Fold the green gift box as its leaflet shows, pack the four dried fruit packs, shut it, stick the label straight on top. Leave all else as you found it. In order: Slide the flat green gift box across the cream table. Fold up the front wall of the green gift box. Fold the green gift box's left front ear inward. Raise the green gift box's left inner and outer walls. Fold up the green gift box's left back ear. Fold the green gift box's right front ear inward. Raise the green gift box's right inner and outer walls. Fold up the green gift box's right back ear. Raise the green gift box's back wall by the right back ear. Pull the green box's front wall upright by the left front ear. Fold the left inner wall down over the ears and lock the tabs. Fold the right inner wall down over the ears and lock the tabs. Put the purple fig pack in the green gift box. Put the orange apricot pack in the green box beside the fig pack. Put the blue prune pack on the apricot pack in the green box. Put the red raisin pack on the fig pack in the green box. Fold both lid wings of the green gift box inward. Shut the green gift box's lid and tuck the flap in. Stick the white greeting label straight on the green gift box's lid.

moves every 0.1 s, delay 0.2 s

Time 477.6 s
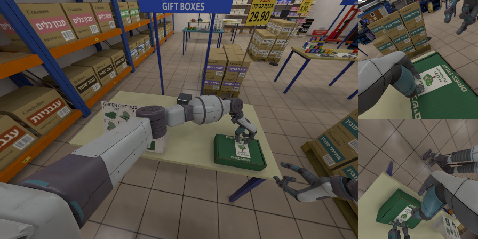C545 R611636301481551584469578446030t521523653i522593655m509554593e664526184 L595656357496598480402500518010t522463653i523419655m509445593e470586334 E508545

Lt500505502
Lt499505502
R501500501
Lt499506501
Lt499507501
L499509499t499509501i500499500
L500502499t499513501i499495500
L501493499t499518501i499492500
L500481500501500499500t500521501i499490500
L498470499502500499500t500510500i499492500
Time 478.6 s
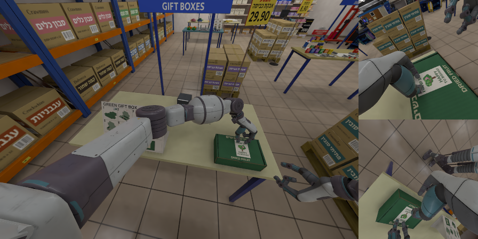C545 R611636300481551584469578446030t521523653i522593655m509554593e663525183 L595656356496598480402500519013t521465653i523418655m509445593e470586334 E508545

L488468499502500499500t501500499e481483510
L478472499t501494499e472485511
L467477502501500500500e462488510
L460482502e458493508
L457483504t500499500e456493506
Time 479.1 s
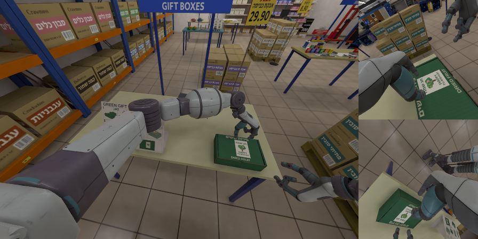C545 R611636301481551584469578446030t521523653i522593655m509554593e663525183 L591643357497599483402500518033t521480653i522407655m509445593e462580338 E508545

L456483504e457493504
L457483503e458493502
L457484503e459493501
L457485503e460493499
L460485503e463493498
